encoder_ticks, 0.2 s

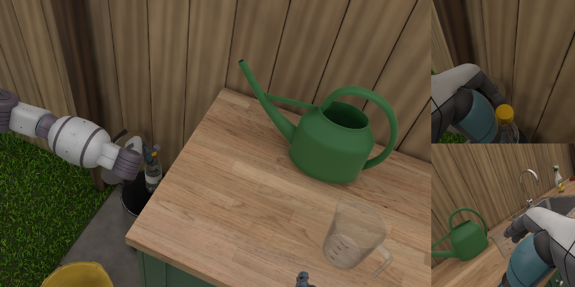R joints 83 34 5 109 65 -85 53, 790 -286 1140, 26 80 -55, 96 -20 17, 119, tips 21 -14 152, 30 130 154, 6 130 155. L joints 79 56 -62 104 19 -99 153, 765 451 631, 51 9 -86, 18 -98 0, 22, tips 22 -35 153, 30 -76 155, 6 -78 154. Torso joints 273. Camera 535 -507 1910, 29 57 -77, 93 -36 9
2993,2440,2104,3293,2785,1083,2655,119,21,-14,152,30,130,154,6,130,155,2952,2681,1344,3227,2262,918,3785,22,22,-35,153,30,-76,155,6,-78,154,273

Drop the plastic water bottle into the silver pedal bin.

2994,2440,2104,3293,2786,1082,2656,119,21,-14,152,30,130,154,6,130,155,2925,2642,1329,3164,2235,938,3828,7,23,-45,151,30,-69,153,6,-75,154,272
